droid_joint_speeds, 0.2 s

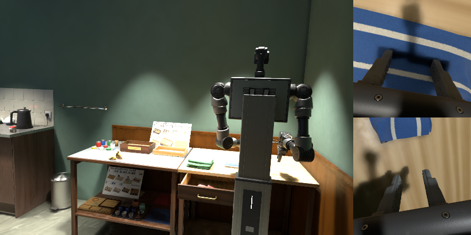R joints -18 5 -16 124 13 -82 -89, 355 -196 912, 37 9 -92, 93 3 38, 33. L joints 7 -4 -46 82 41 -82 6, 408 34 821, 16 0 -99, 1 -100 0, 62. Torso joints 939. Base. Camera -1644 58 1423, 95 28 -12, 28 -96 3

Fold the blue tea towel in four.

[0.00, -0.01, 0.02, 0.00, 0.00, 0.00, -0.02, 0.70, -0.01, -0.02, 0.04, -0.04, -0.03, 0.05, 0.00, 0.44, 0.000, 0.000, 0.000, 0.00]
